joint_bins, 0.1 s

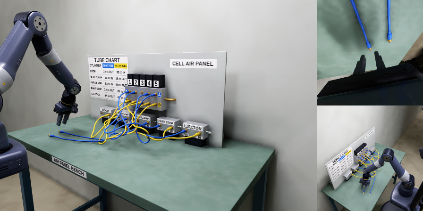R joints -15 45 94 39 46 -114, 461 214 59, -9 45 -89, -98 -18 1, 28. Torso joints 548. Base. Camera -160 -943 390, 77 61 -20, 62 -79 -1

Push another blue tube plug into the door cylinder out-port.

128 129 128 129 127 127 65 128 128 128 128
